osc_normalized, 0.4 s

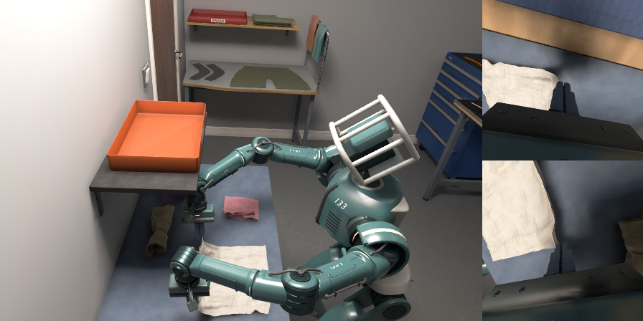R 568 -7 83, -9 16 -98, 100 1 -9, 2. L 568 263 83, -8 -8 -99, 100 0 -8, 2. Base. Camera 492 892 1028, -5 -83 -56, -100 2 6

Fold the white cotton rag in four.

[0.111, -0.005, -0.085, 0.000, 0.000, 0.000, 0.99, 0.107, -0.002, -0.085, 0.000, 0.000, 0.000, 1.00, 0.000, 0.000, 0.000]
